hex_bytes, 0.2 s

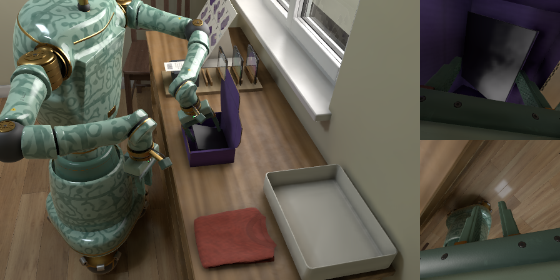R -149 810 757, 1 100 -1, -37 0 -93, 28. L 22 871 1080, 38 92 8, -90 39 -18, 90. Base. Camera 931, 3 64 77, 100 -4 0

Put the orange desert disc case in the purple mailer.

800800800800800800BE38018838E06267F08052ED800800800
